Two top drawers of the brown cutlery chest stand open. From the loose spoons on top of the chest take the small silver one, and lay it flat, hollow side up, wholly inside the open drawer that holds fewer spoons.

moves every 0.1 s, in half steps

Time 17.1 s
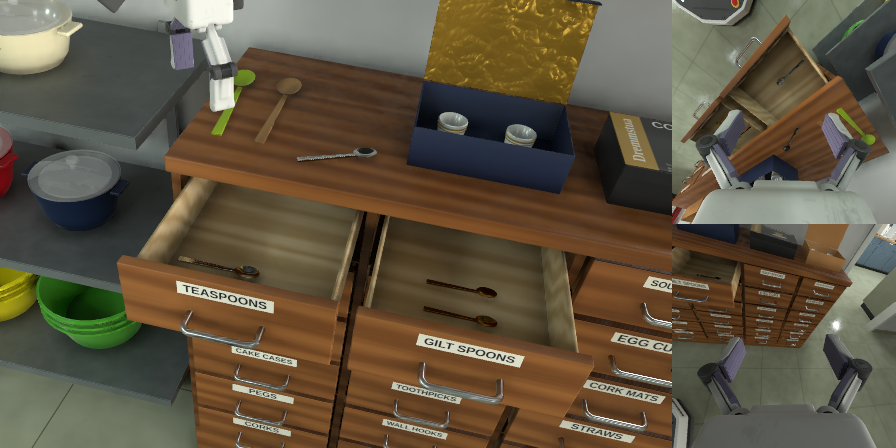C539 R609599274534536587593471475096e573514186 L470586412500600500444500583096e401497391

R498498498 L498498498
L500500500500494498500
L504502501498486498494
L510506503496476497500
L515508504494468497496
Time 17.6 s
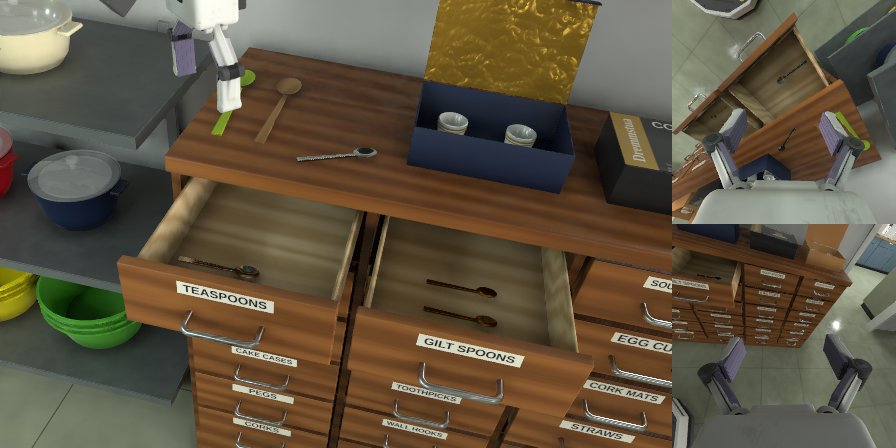C539 R609598274534536587593471475096e573514186 L471586412501600498437502578090e402497392

L517510506493462495500
L519510508493460495497
L519510508493460495500
L519510510493460495496
L519510510493460495500
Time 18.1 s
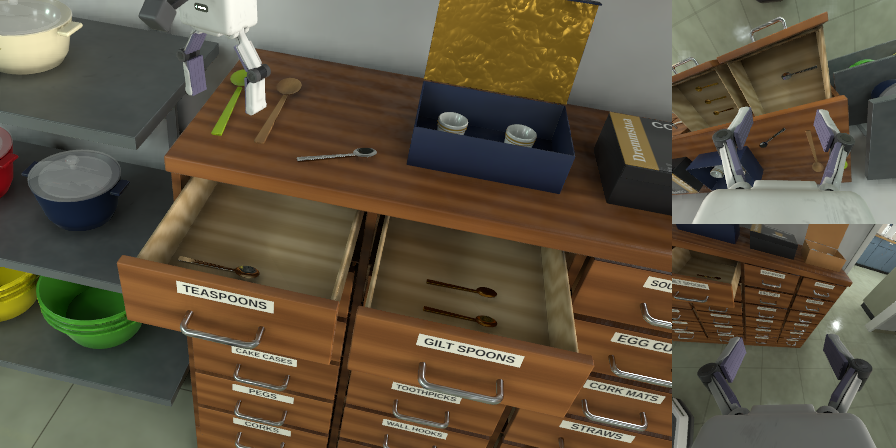C539 R609599274534536587593471475096e573514186 L476589415507600493413509549079e408497393

L520510512495460495497
L517510510493460495500
L518510512493460495496
L518510512494460497500
L520510514494460497496
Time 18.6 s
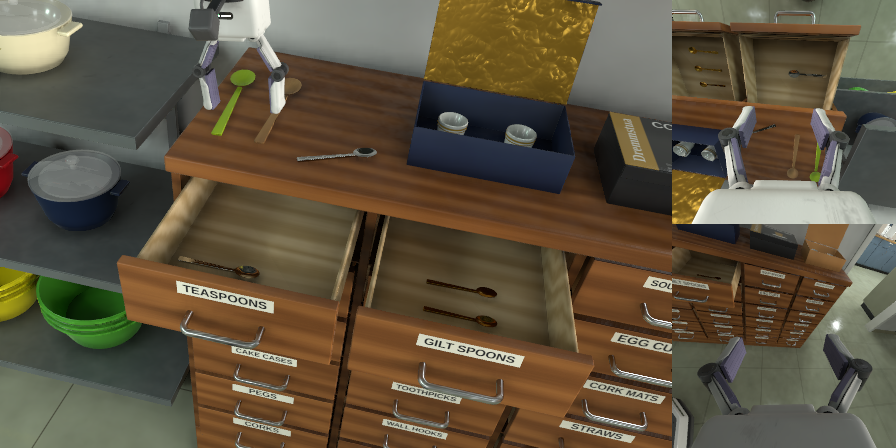C539 R609599274534536587592471475096e573514186 L481592418512599491403514519071e412498395

L520510514494460497500
L520510514493460495497
L518510514493462495500
L518510514496460497496
L518510516494460497500
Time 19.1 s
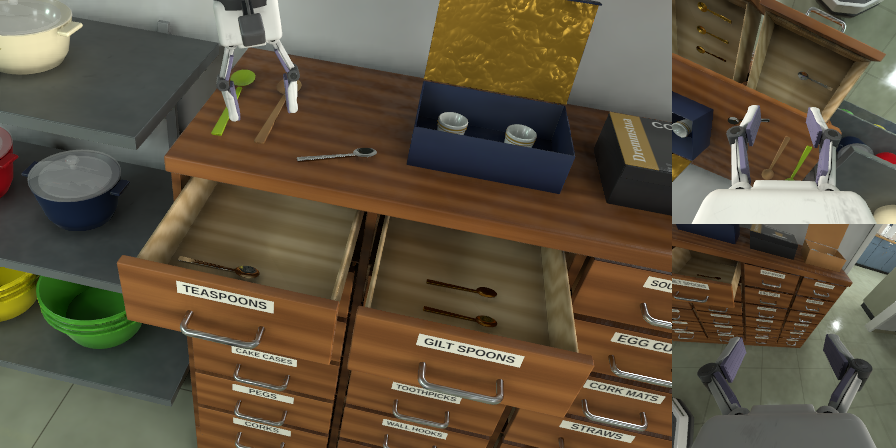C539 R609599274534536587592471475096e573514186 L486595422518598490403517484060e417499396

L518510516494460497496
L518510518493460495500
L518510518493460495497
L518510518493462495500
L517510520494462497496
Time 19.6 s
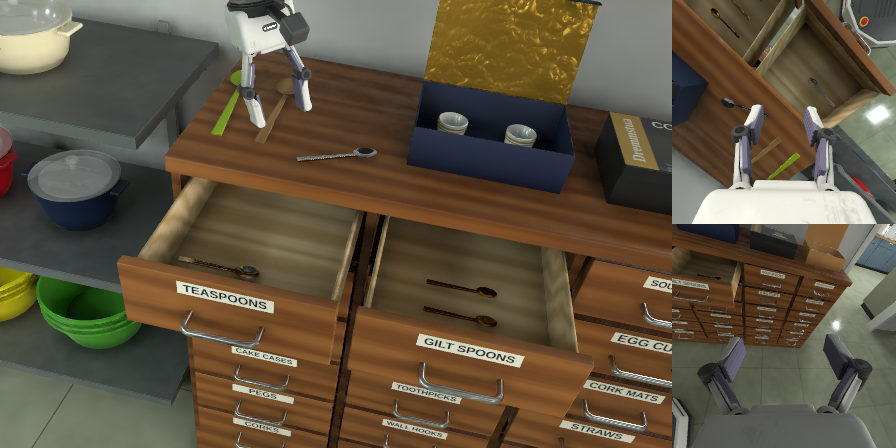C539 R609599274534536587593471475096e573514186 L492598427525596492416517448050e422501398

L517510520494460497500
L517510520493460495496
L517510520493460495500
L517510520493460495497
L517512522493460495500
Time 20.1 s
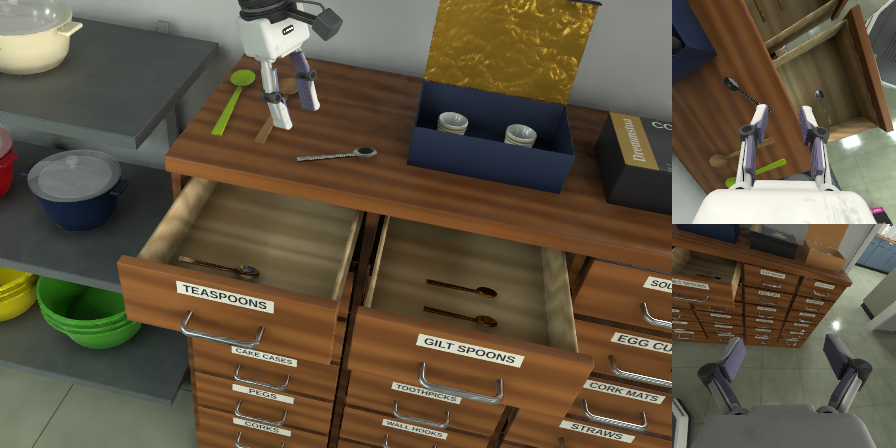C539 R609599274534536587593471475096e573514186 L497601433531595495440515421041e427503399

L517512522493460495496
L517512522493460495500
L515512522493462495496
L515510524493460495500
L515510522493460495500
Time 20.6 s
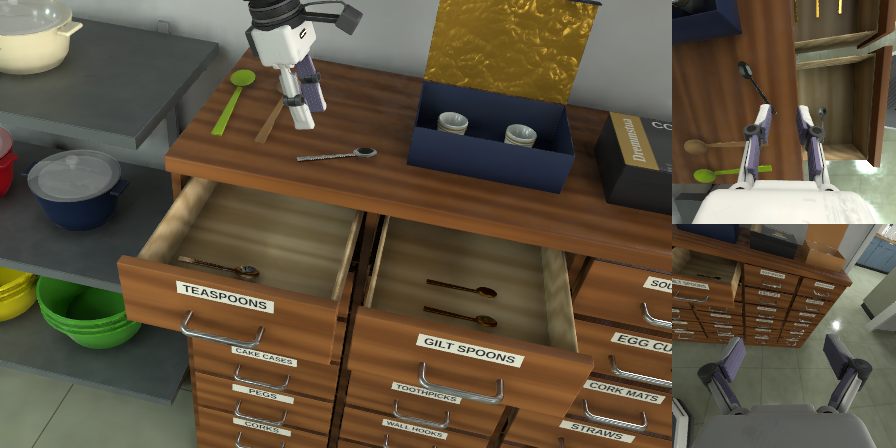C539 R609599274534536587593471475096e573514186 L501605439535594500471511405033e432506400

L515510524493460493500
L515512524493462493497
L513512527493462493500
L513514527493462493500
L513512527493460493500
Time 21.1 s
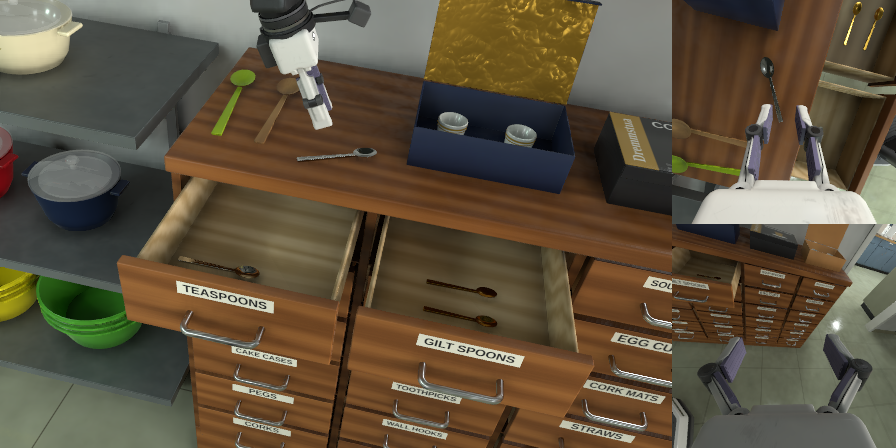C539 R609599274534536587593471475096e573514186 L505609446539592507505505400030e437509401

L513510523493462493500
L508508519495466493500
L506506515495474495500
L503502510498484496500
L500500502
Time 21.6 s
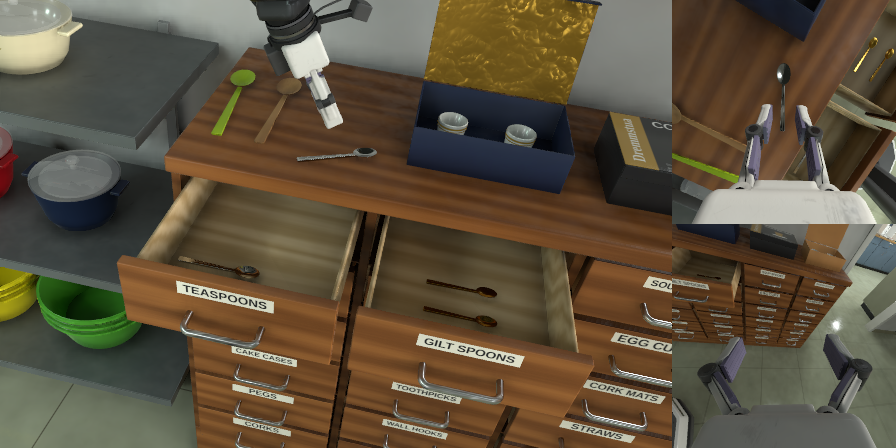C539 R609599274534536587593471475096e573514186 L508611450541591511527500404030e441511402

hold
hold
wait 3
L496496497
hold
hold
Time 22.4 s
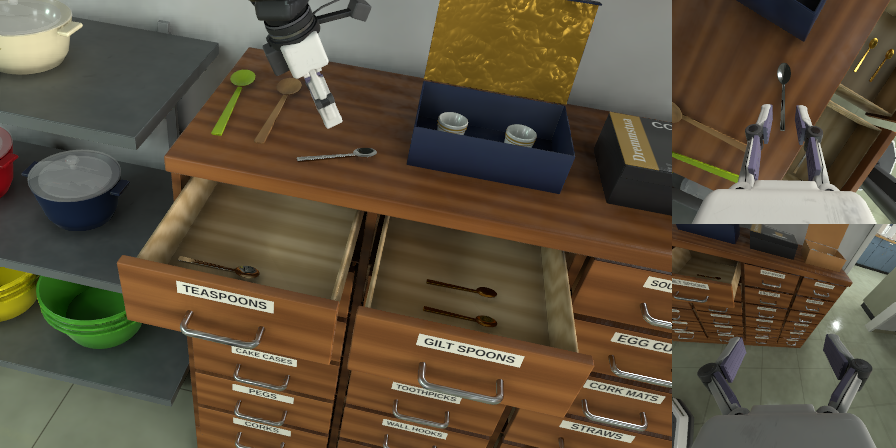C539 R609599274534536587593471475096e573514186 L507610450541590512527500404030e440511402

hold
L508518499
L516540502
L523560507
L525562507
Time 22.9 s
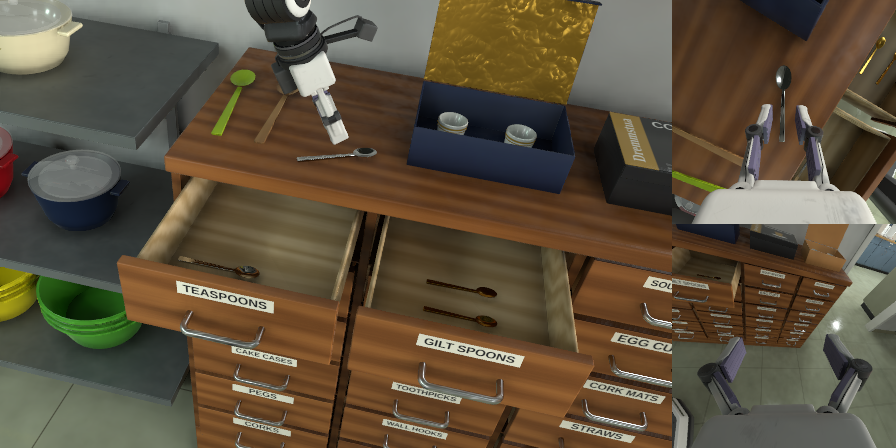C539 R609599274534536587593471475096e573514186 L510617451541591512527500404030e446515403

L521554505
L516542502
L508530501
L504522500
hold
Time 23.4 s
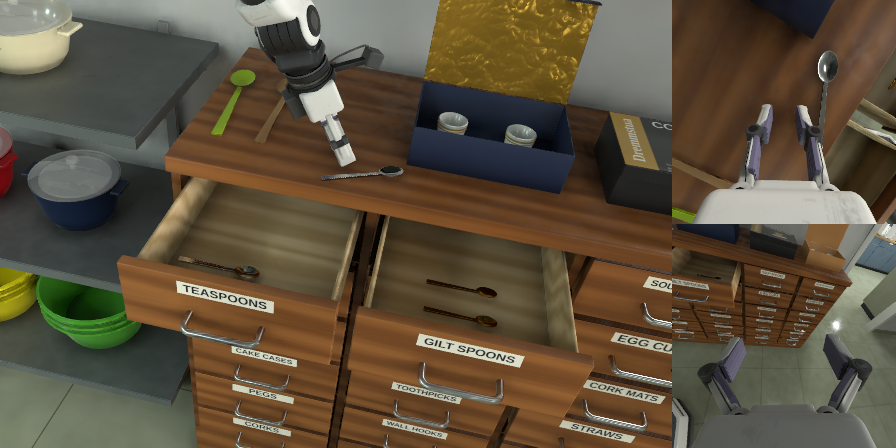C539 R609598274534535587592471475096e573514185 L514628452541590512527500404030e455523403

L500506500
hold
hold
L500484500
L501462496
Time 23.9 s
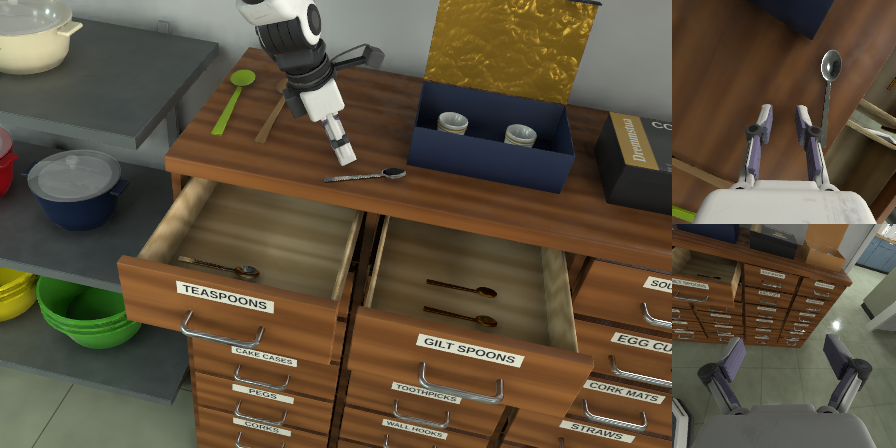C539 R609599274534536587593471475096e573514186 L514627452541591512527500404030e455523403

L513452476
L526462452
L539488441
L541510443500502500500
L532528464
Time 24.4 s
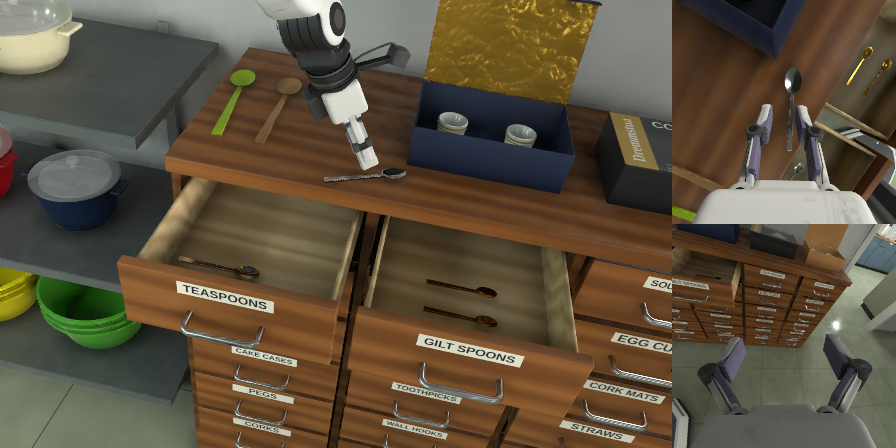C539 R609599274534536587593471475096e573514186 L523622441541590512527501404030e459516398

L517534488
L504530501
L500520502
L500508500
hold
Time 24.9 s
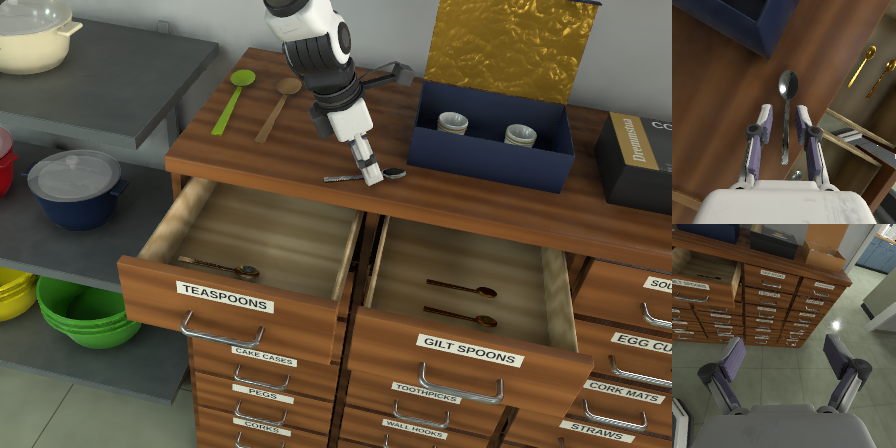C539 R609598274534535587592471475096e573514185 L524628441541590512527500404030e463520398

hold
L498504498
hold
L498504498500500500490
L498504498500500500490
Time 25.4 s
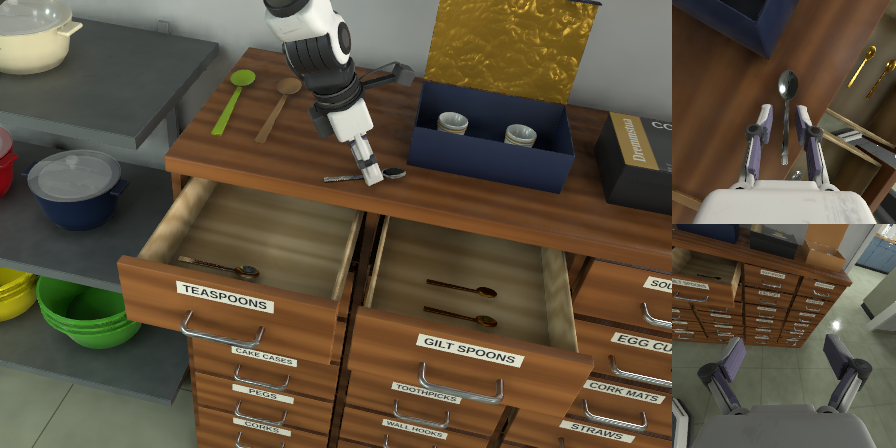C539 R609599274534536587593471475096e573514186 L524628441541590512527500404025e463520398

L498504498498500500490
L498504502500500500479
hold
hold
hold
hold
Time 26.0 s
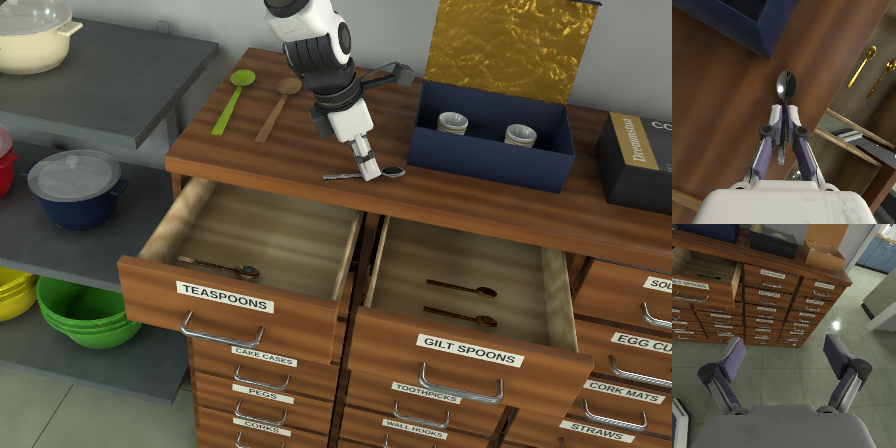C539 R609599274534536587593471475096e573514186 L524628441541590512527500404006e464520398

L497490494
L497470488
L496450486
L494442485
L494454487
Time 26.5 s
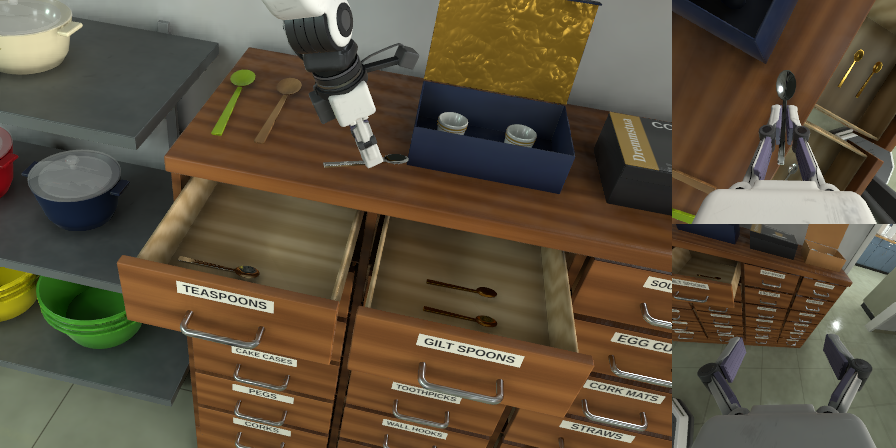C539 R609599274534535587593471475096e573514185 L524619438541590512527500404006e460514397

L495476493
hold
hold
hold
L494500483497492494500
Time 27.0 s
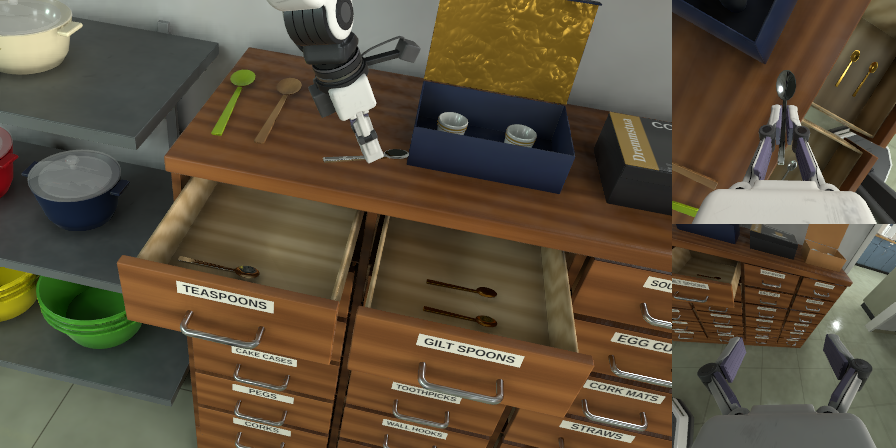C539 R609599274534536587593471475096e573514186 L524618438541590512527500404006e459511396

L490502467497482488500
L478504448496472486500
L467504442497466488500
L461504446497470492500
L461504460498476498500
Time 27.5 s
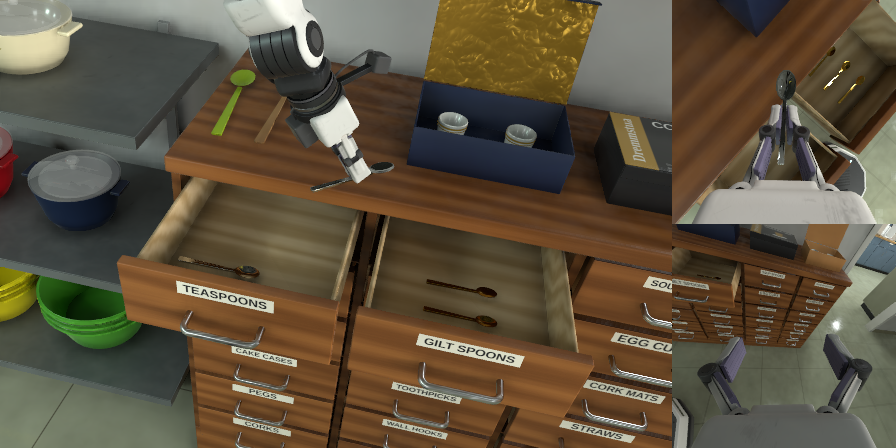C539 R609599274534535587593471475096e573514185 L518619426546586520549494413006e453507396

L462504468498480502500
L462506468499480504500
L448516458499476506500
L427528449499470512500
L426556455500472514500
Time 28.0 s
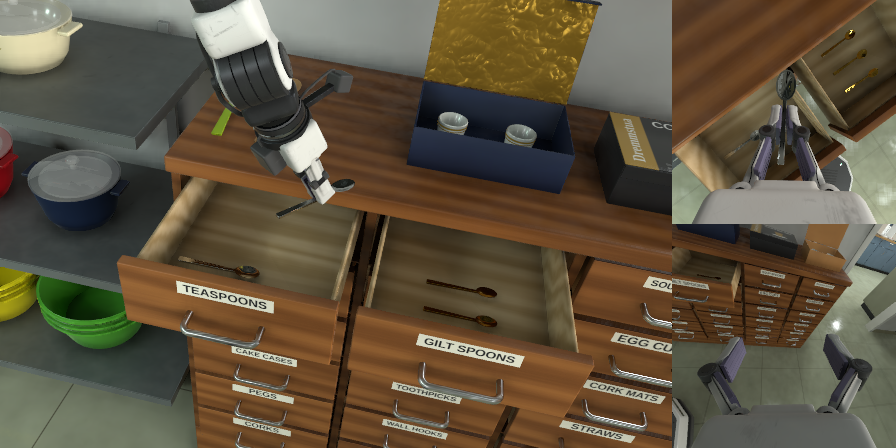C539 R609599274534536587593471475096e573514186 L504623416536589528566497425006e449504396

L442588471499480512500
L467608490499490508500
L486610504500496504500
L497604510
L499598510
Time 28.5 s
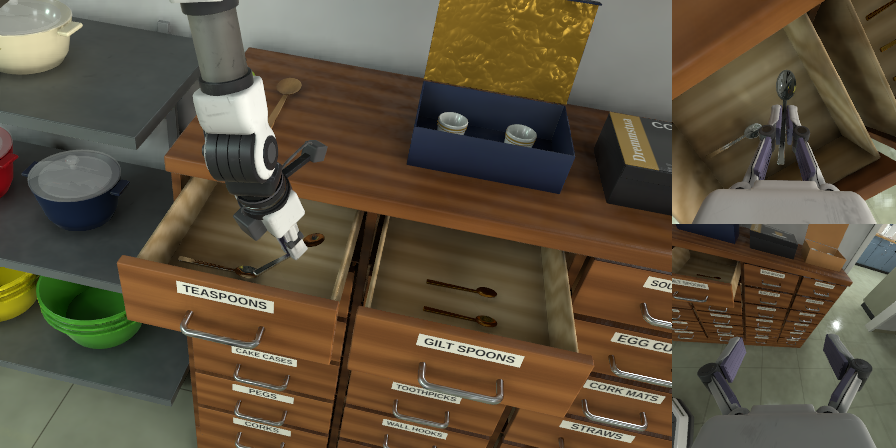C539 R609599274534536587593471475096e573514186 L499649415529591530572500430006e462521399

L499580508500500498500
L499556508
L501536506
L500526504
L498516502
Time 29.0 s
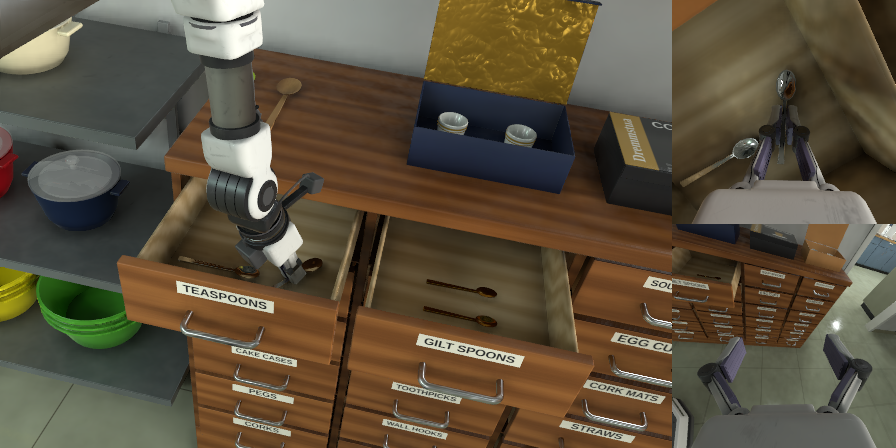C539 R609599274534536587593471475096e573514185 L499661417530590530572500430006e469534400

hold
L498504500
hold
hold
L498504500500500500520
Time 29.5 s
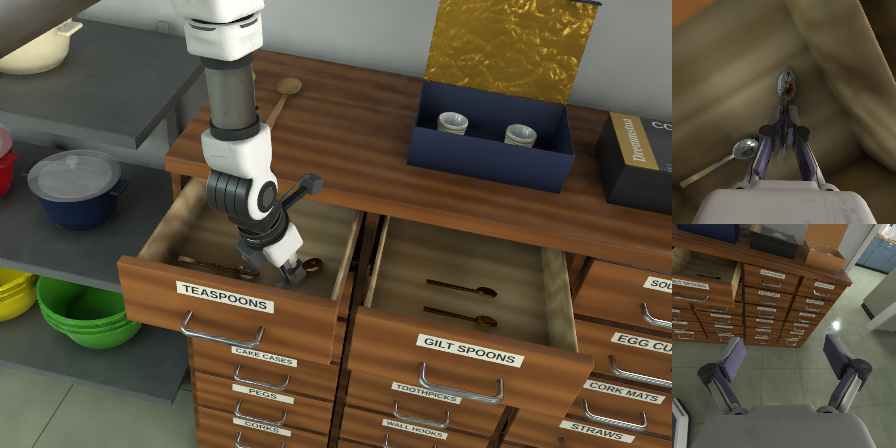C539 R609599274534535587593471475096e573514186 L499661417530590531572500430006e470535400

hold
hold
hold
L498498500
L498480496
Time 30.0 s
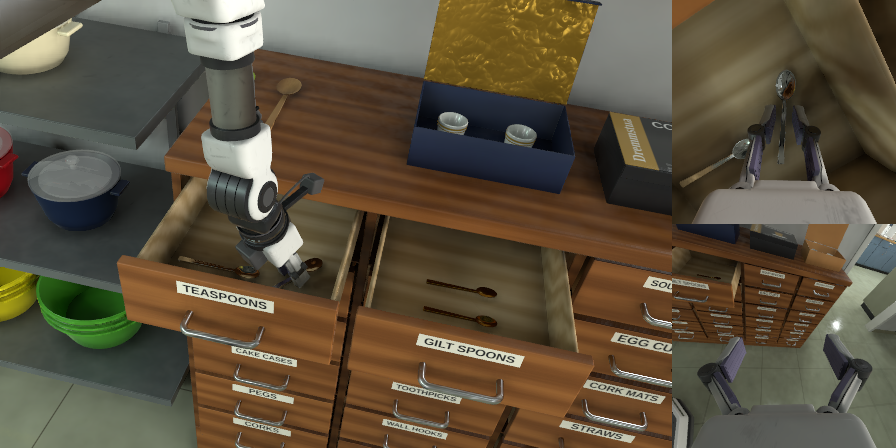C539 R609599274534536587593471475096e573514186 L499661417530590531572500430025e470535400

L495456495
L495426491
L494406487
L496398484
L496396482500500500513
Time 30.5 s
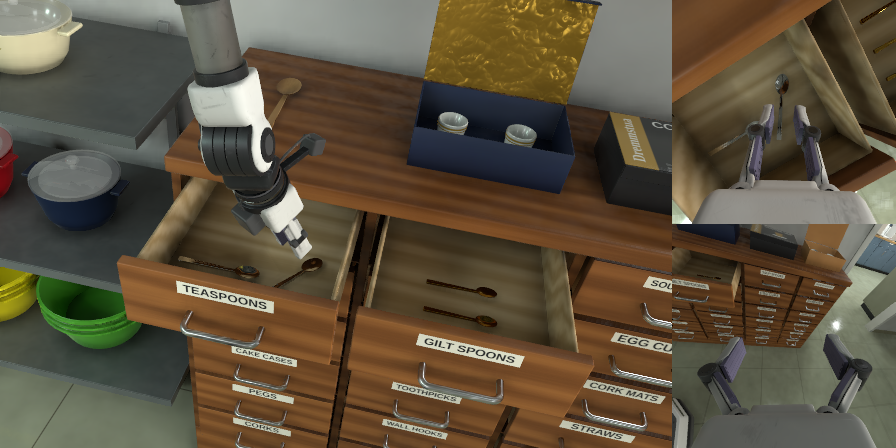C539 R609598274534535587593471475096e573514185 L498641414530590531572500430026e460519399

L496398480
L493400477500500500540
L493402473500500500529
L492410471498500500528
L493430477
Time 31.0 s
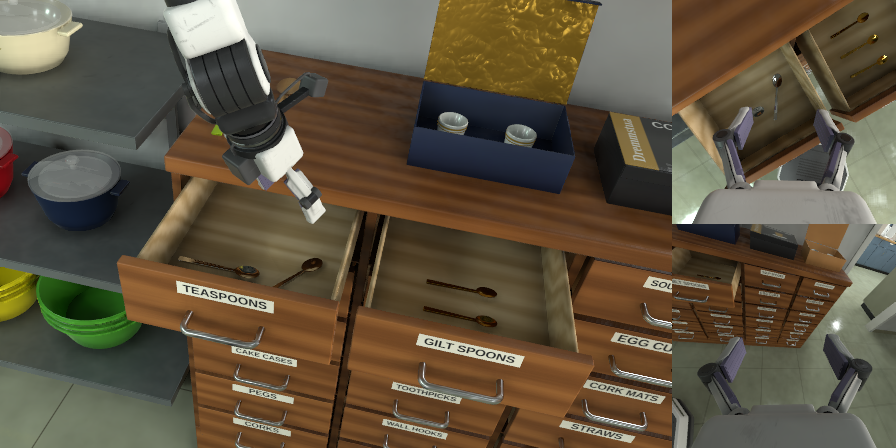C539 R609599274534535587593471475096e573514186 L497620408530590531572499430078e446500394

L496454484
L497478492
hold
hold
hold
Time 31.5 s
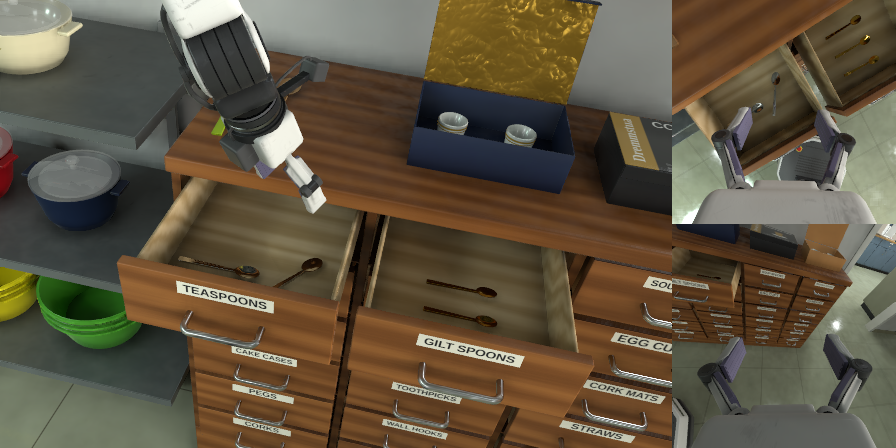C539 R609599274534536587593471475096e573514186 L497614406530590530572499430080e442495391

hold
hold
hold
hold
hold
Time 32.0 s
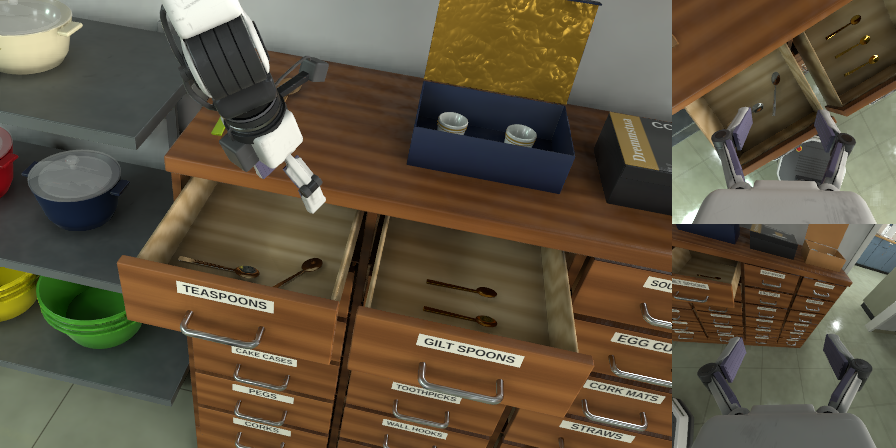C539 R609599274534536587593471475096e573514186 L497614406530590530572499430080e442495391

hold
hold
hold
hold
hold
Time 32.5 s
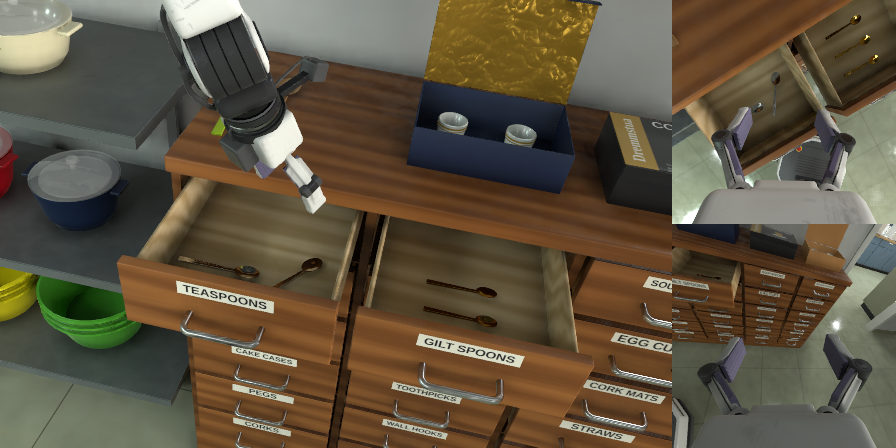C539 R609599274534536587593471475096e573514186 L497614406530590530572499430080e442495391

done
